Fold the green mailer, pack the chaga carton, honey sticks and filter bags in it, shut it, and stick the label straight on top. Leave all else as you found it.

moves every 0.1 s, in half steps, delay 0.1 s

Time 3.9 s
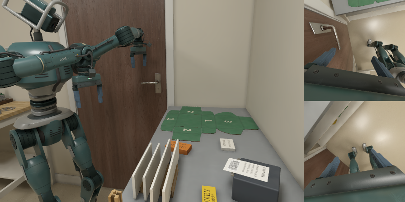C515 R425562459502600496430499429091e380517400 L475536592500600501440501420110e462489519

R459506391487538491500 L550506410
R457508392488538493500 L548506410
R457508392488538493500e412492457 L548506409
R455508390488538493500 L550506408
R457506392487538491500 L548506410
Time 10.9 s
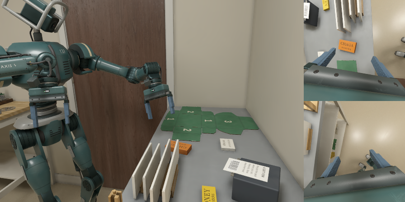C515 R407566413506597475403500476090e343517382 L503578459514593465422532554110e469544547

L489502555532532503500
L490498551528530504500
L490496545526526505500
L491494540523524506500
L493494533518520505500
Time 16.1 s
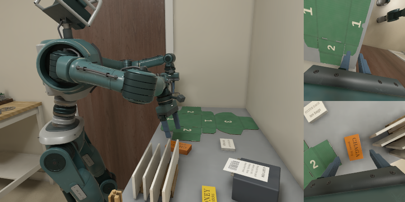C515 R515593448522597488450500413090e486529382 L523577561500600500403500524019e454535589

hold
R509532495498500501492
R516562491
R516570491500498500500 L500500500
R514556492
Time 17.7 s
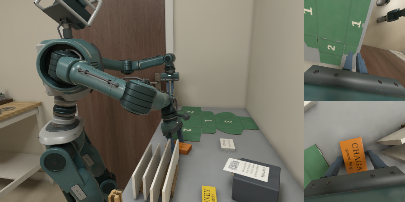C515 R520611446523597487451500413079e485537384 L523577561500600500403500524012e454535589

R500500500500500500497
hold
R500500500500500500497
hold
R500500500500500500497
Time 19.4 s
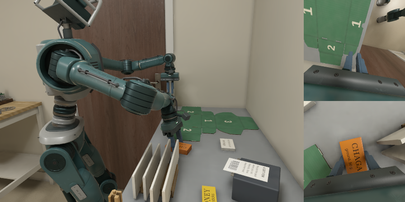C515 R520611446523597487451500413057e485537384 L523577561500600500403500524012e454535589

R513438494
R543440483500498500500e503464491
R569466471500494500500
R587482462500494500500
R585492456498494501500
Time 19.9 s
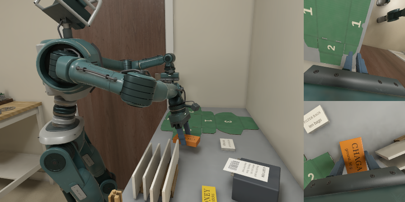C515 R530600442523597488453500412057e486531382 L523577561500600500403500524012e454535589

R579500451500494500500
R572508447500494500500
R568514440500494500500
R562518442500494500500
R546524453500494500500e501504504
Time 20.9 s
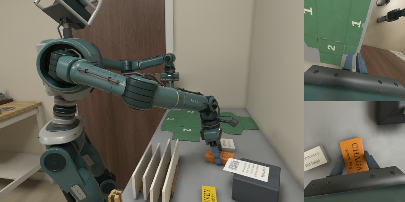C515 R557610422523597490460500408057e487533384 L523577561500600500403500524012e454535589

hold
hold
R500500500500500500517
hold
R500502500
hold
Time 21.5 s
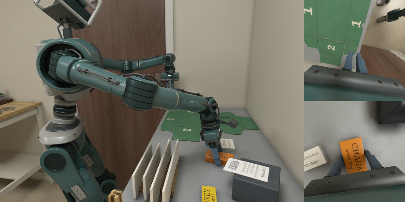C515 R557611422523597490460500408070e487534385 L523577561500600500403500524012e454535589

R500498500
R500494500
R500476500
R500452500
R495434512
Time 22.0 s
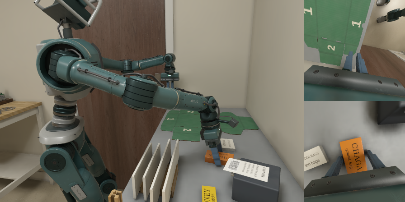C515 R556609422523597490460500408074e486533384 L523577561500600500403500524012e454535589

R486432531
R478440551
R473450564e513476515
R477468555
R488484531
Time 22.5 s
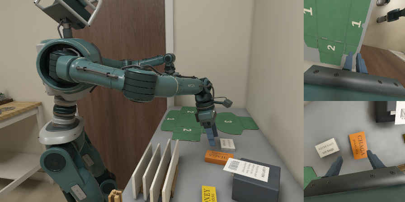C515 R552593431524597490460500408074e487527384 L523577561500600500403500524012e454535589

R496498507500500500500
hold
hold
R484500532499478502460
R468498566495456506460
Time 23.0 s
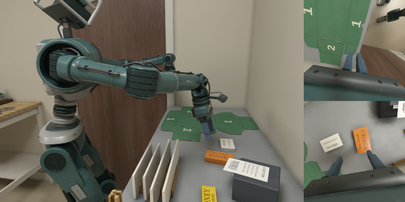C515 R551591435524597490460500408074e488526385 L523577561500600500403500524012e454535589

R460494583494444508460
R459494581494444508460
R461496578496446507460e515490531
R459496581496446507468
R459494581496444507500
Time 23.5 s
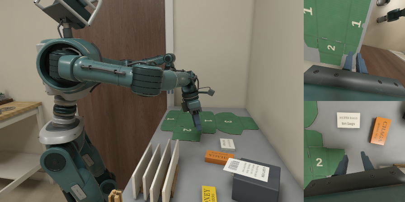C515 R541590454521598496504495400035e492526392 L523577561500600500403500524012e454535589

R458494582496444507500
R459496579496446507500
R461496578496446507500 L502504499500502500500
R459496579494446508500 L508532500500510500500
R459494579494446508500 L514564498500518500500
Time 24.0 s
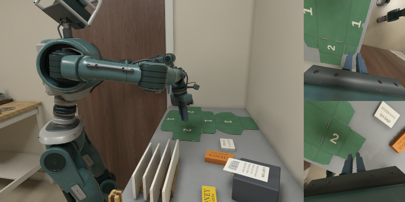C515 R530589475516599501552493415012e496525404 L523577561501600500403500525012e454535589

R459494579496446507500e511494564 L516582497500522500500
R460496577496446507500e507494567 L518580497500524500500
R459498573496446507500e504496563 L516580497500524500500
R464504567496446507500 L516574497500522500500
R469520557496446507500 L510546499500514500500
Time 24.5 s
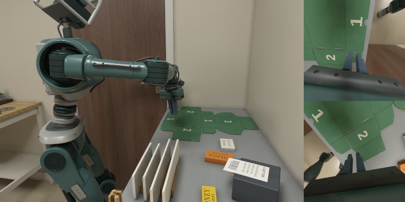C515 R519588495508600502587494451012e498524421 L527596561500600500410500543012e456541584

R474538545496446507500 L504516499
R484562524496448507500
R492574509496450507500
R498552501497468505500
R500520500
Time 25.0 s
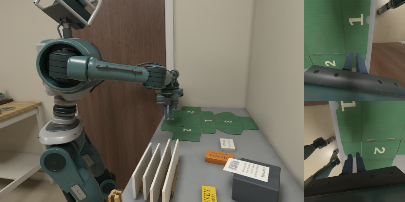C515 R514599505500600500600500497012e497531432 L528602560500600500412500548012e456544582

hold
hold
R499524498 L501526502
R499546496 L501550504
R498552499 L499556502
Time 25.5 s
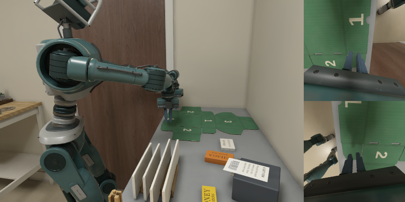C515 R514603505500600500600500502012e496533433 L529603561500600500412500548012e456544582

R500540500 L499542498
R498524501 L499522498
hold
hold
R493510496500498500500e503496495 L489510497500498500500
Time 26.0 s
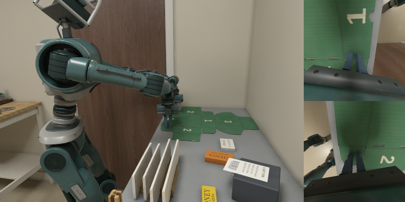C515 R513611505500600500600500502012e495538434 L528611561500600500412500548012e456547580

R484508488500496500500 L477510494500496500500
R478508469498490501500 L460510477499490502500
R479508450498484501500 L446510460499484502500
R488508439498480501500 L445510448499480502500
R495508435498478501500 L449510442499478502500
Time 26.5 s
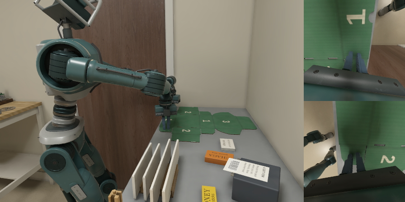C515 R510611500501600501600499509012e496536428 L522611557501600500409501542012e452549584

R501508433498478501500 L453510439499478502500
R503508432498478501500 L453510435499478502500
R505508432498478501500 L455510434499478502500e494514495
R507508433498478501500 L459510433499478502500
R510508434498478501500 L461510432498478501500
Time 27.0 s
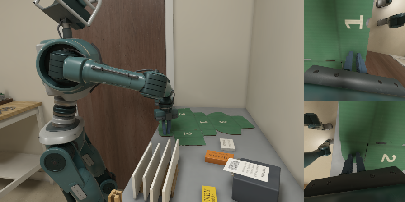C515 R510611484500600501596500528012e496535413 L511611543500600500403500524012e448553585

R510508436498478501500e492488452 L461510432498478501500
R509508447498482501500e492488461 L468510441499482502500
R508508458498486499500e493494471 L476510453499486502500
R505508474498492501500e497496482 L483510470
Re498500492 L492508486
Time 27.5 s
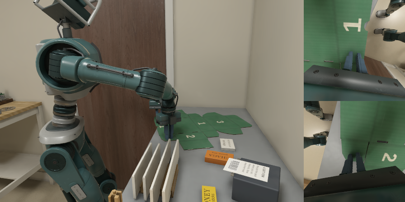C515 R512611471500600501590500544012e494532402 L503611528500600500400500507012e449556581

R502500493 L496502493
R502490491 L496492499
R504470480 L495474525
R507450467499502498500 L496456557
R511454447499506498500 L494460585500502500500
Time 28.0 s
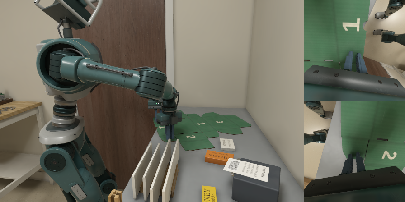C515 R512609468500600500589500545012e494530399 L502609528500600500400500506012e448556582

R512468436500506500500 L492474600500504500500
R507484454501504502500 L492484605500506500500
R503494482 L492486598
L496492562
L499498523
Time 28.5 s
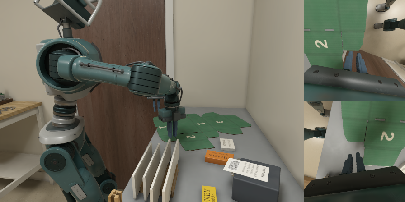C515 R514601457500600500591500542012e490526388 L500602553500600499400500509012e437548596

hold
hold
hold
hold
R500530508496504501500 L512530505505504503500
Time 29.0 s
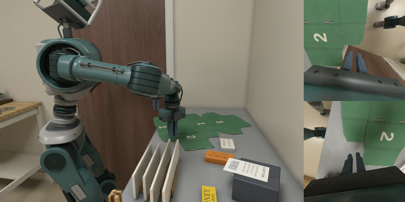C515 R515601457500600500591500542012e490526389 L500602556500600500400500509012e436547597

R499558517492506502500 L521558508507508504500
R498560515e513522538 L518560505
R500538508498502501500e506514521 L506538500502502501500
R499516504e503506510 L501516496
R497506505e502502508 L500504494
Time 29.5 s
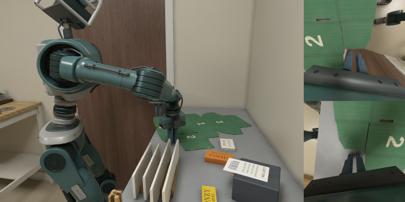C515 R515612460498600496592503539012e492530395 L503612557498600503401497513012e439551594

R496504514e503504511 L502502487
R496504522 L503500480
R496500520 L502498485
R497498511500500500500 L503494495
R497494509503498495500 L503492495498500494500
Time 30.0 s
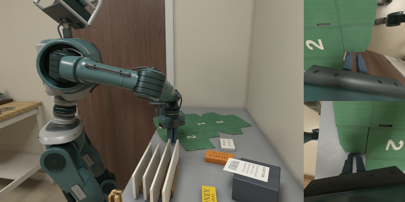C515 R514612462499600495592503538012e493531397 L503612555498600504401497512012e440552592

R498490509505498488500 L502490493498500488500
R498488509506500479500 L500490492500500479500
R498488509507504473500 L499490490500498473500
R497488511510508472500 L499490490499492469500
R495488512513514473500 L498490488495486470500
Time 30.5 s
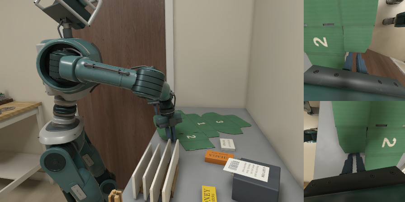C515 R514610462515599497593487536012e492530395 L503610555513599506401513510012e436551595

R495488512515522481500 L500490485489478478500
R495490512516524491500 L500490485488476487500
R497492511511516497500 L500494487490484495500
hold
hold
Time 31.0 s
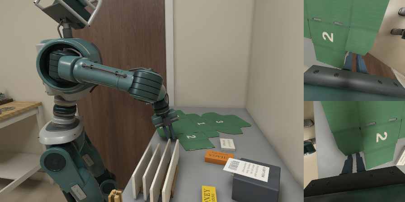C515 R514607463526596502595474518012e491531391 L503608553526597505404526492012e430552598

R498500507502498501500
hold
R498498509502500501500 L500500492496500501500
R498488513506504505500 L500492487495496504500
R495480518509506510500 L501482481492492507500
R494474523508504514500 L501474477489496512500
R495472526506500519500 L502474472488500516500
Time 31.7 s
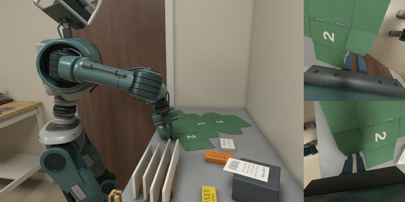C515 R513605464523597503596477514012e491530391 L503606553523597503404524488012e431552598

R495474533504498522500 L503476470489502520500
R494478537503498524500 L504480465490502524500
R494484542505500524500e514492531 L506484458492500523500
R495492545510500520500 L507492454493500519500
R495500547516498510500 L507500454497500511500
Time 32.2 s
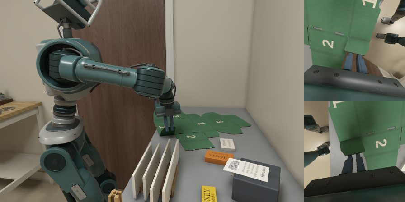C515 R512599472504600506599495513012e494528397 L504600545506600496401505487012e440551592

R493506548520500503500 L506506457502500506500
R493512548522500498500 L505510455
R493518546524500497500 L507514452498500499500
R494524543524500497500 L508522456495500497500
R494528535525500499500 L506530463493500498500
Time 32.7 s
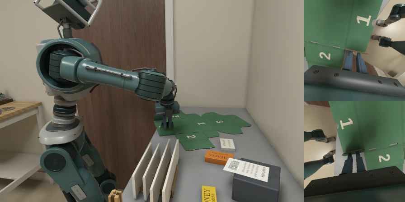C515 R511601484501597523599496513012e494533400 L505601533500600495401500487012e448554584

R495530525523500499500 L502534472494500500500
R498530515518500499500 L503534480496500499500
R500526508512500498500 L502528491498500499500
R501520504508500500500 L501522496498500499500
L499514498
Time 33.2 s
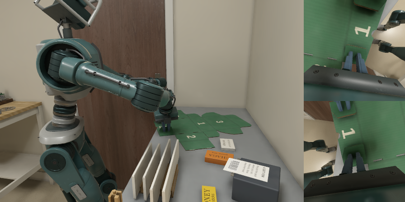C515 R510608491502591540599493512012e491540398 L506609526501600490401500487012e448558580

hold
hold
R501504498 L499502502
R504484484489500499500 L498478515502500501500
R507462467479500500500 L495454533505500503500
R508458443473500502500e509452489 L494452558506500500500e490466536
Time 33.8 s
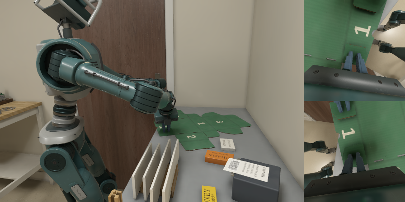C515 R510608490501592540599493512012e491540397 L506609527501600490401500487012e448558581

R508476429469500501500e507456488 L490476572506500500500
R507508439457500502500 L491510561509500502500
R504532463449500503500 L494536537509500503500
R503542489463500503500 L498548513507500502500
R500542500 L500544500
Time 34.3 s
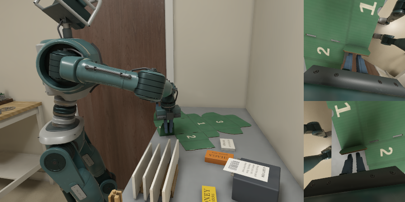C515 R512605476500600508599499513012e494532401 L504606541500600497401500487012e444554588

R499526502 L500524494
R499510502 L499508498
hold
hold
R500500513 L502502487
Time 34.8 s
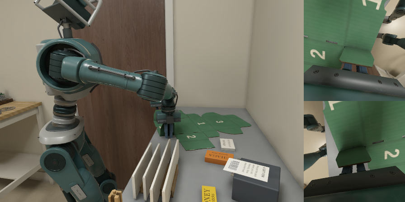C515 R512611476500600501599500513012e495534405 L504612541500600498401500486012e444556587

R497502526 L501502477
R488502522500498500500 L490502482500498500500
R476500511500496500500 L473500493
R455500509502496499500 L447500497500496500500
R438500510502494499500e499500498 L429498498498496501500
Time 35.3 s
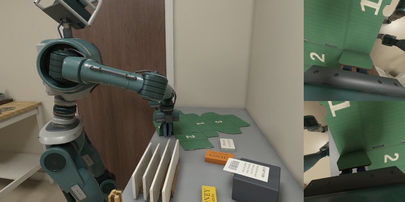C515 R510611479500600501599500514012e495535408 L502612538500600499401500485013e443556587

R438500510e500500500 L430498498498496501500
R451500510502496501500e501500502 L445500498498496501500
R471500509 L469500495
R489498503502498501500 L489498497
R500492487 L496492514
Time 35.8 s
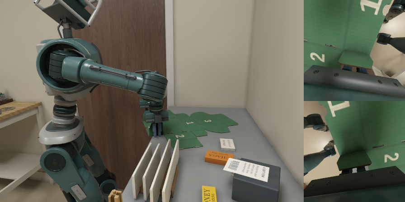C515 R497611480500600501598500518012e495535408 L488612539500600499402500482012e434557593

R509482466 L498482534
R528472446500500500500 L520464553500500500500
R546464436498500499500 L547452559502494499500
R557468433498496501500 L555460557502464501500
R561476432498490501500 L551476552502432501500
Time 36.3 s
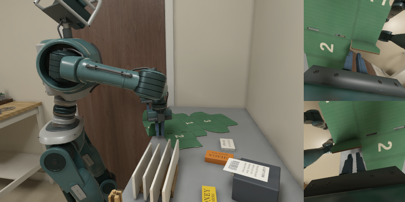C515 R502606471500600501598500518012e493531398 L492605548500600499402500480012e433552597

R561486432498484501500 L545488545502410499500
R565490431498482501500 L542494544502400499500
R565494431498480501500 L533498542500398500500
R563496431500480500500e488486472 L525498541500398500500e501502498
R563496431500480500500 L515498535500398500500e496502501
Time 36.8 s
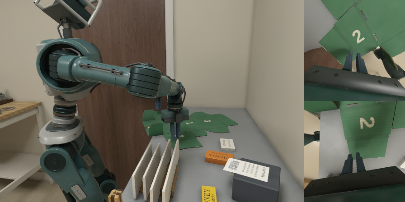C515 R519602453500600500595500531012e489527387 L503602560500600500444500417012e436552595

R560496436500482500500 L508498533499398498500
R539496461500488500500 L503500532502398499500
R514498485 L503500532502398499500
L503500530500398500500
L501498533500398500500
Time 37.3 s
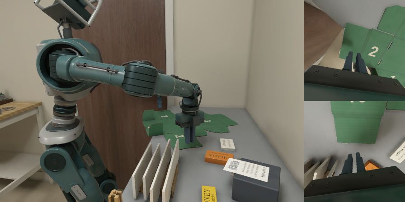C515 R531601441500600501590500543012e487525383 L506601569500600500533500406012e435554594

L501498537500400500500
L500500548500400500500
L495502566500404500500
L491502576500412500500
L495502552502444499500
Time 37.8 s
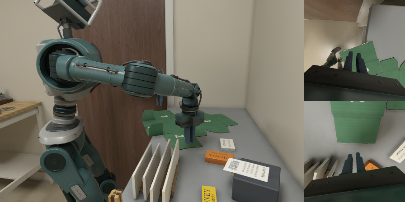C515 R531601440500600500590500543012e487525383 L505601581500600500595500468012e432556594

L497502520e493494506
L501500502
hold
R500506500 L501504498
R502530506496500501500 L503530495502500501500
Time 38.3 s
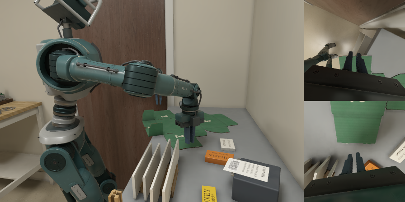C515 R531601441500600500590500543012e487525383 L505602588500600500600500492012e430555596

R505556509492500502500 L504556493506500505500
R505556509492500502500 L504556493
R502538506 L505538494
R497518505 L501518496
R498506507 L500506494
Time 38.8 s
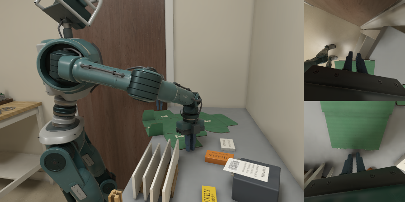C515 R532611442498600496590503543012e490530388 L506612587497600503600503492012e432559593

R496504516 L502502487
R494504523 L504500480
R494502523 L504498484
R496498514502498499500 L503494495
R497496509503498495500 L501492498500500494500
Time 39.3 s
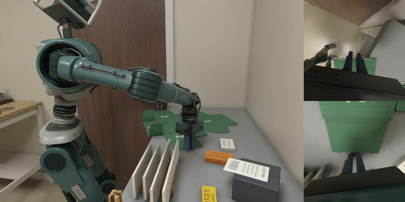C515 R531611444499600495591503542012e490530390 L506612584498600503600503492012e432560592

R498492509505498488500 L501490496500500487500
R498488509506500479500 L500490494503500480500
R498486509507504475500e488488472 L502490491503496474500
R498486509510508472500e484488467 L502490491500492471500
R497488511515514473500e482496468 L501490489497486470500
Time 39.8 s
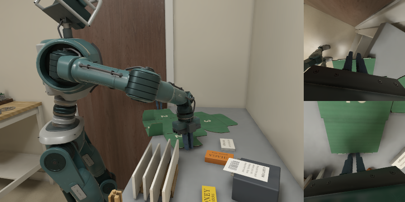C515 R531610445512599497591490541012e488529386 L506610584510599506599490495012e426560594

R495488512518522482500e484500474 L500490487493478477500
R493488512517524493500 L500490485490476486500
R495492512510516497500 L501494489490484495500
hold
R498498509504500501500
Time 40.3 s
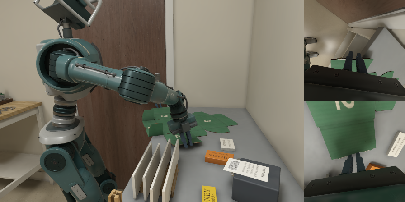C515 R530608446526597503594474523012e485528380 L506608583525597506596474512012e419561596

R498498509
hold
R498496509 L502500491
R496486514506504505500 L502490487494496502500
R495476518507508508500 L503478482490492507500
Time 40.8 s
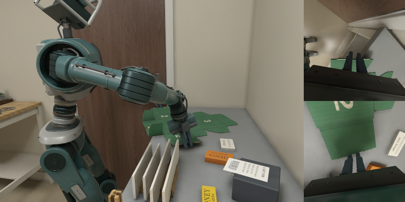C515 R530607446525597504594475522012e485528380 L506607583525597506596475513012e419561596

R495468525506506515500 L503468476489494512500
R495464531506500519500 L506466471488498516500
R493464540504498522500 L508468462489502520500
R490468549503498524500 L509472453488502522500
R487478562503498524500 L511482440490502522500
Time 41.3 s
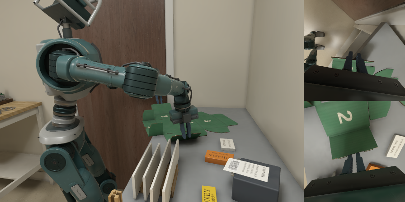C515 R529599452511599506598488518012e488526383 L507599577512599499598488519012e427560594

R487488569502500520500 L512492434491502517500e553500469
R489500562504500513500 L511502438493500511500
R492512548 L509512453493500504500
R493520531 L505522469
R498522513e503506511 L502524487
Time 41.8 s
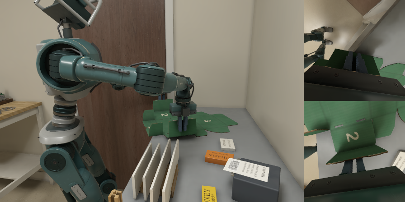C515 R527598466498600508598500518012e493527396 L509599563501600492598500518012e438561587

R505514469498500499500e495494485 L493514533504500501500
R515502425493500498500 L487502581511500501500
R524494397489500497500 L490494607513500500500
R530494403489500499500 L503494601511500501500
R557498445494500500500 L544496570
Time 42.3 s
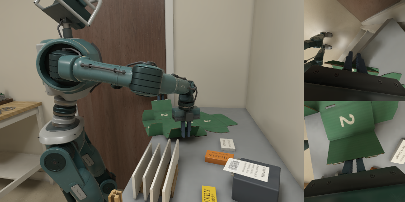C515 R530600451500600502598500518012e491526390 L508601578500600498598500518012e434559591

R584502489 L584502537
R599504516498500501500 L605504517
R595504524498498501500 L603504509502504499500
R570504546500488500500 L577502498502534499500
R545504572499476498500e520506601 L544500487502570499500
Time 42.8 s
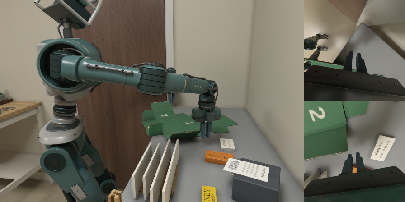C515 R552600451499600500598501519012e495528401 L529601586500600500599500515012e452551582

R515504594499466498500e514502596 L523500480501594498500
R496502599499464498500 L515500479499602498500
R490502566500476500500 L510498476500606500500
L507498473500606500500
R501500502 L506498471500606500500e504490501
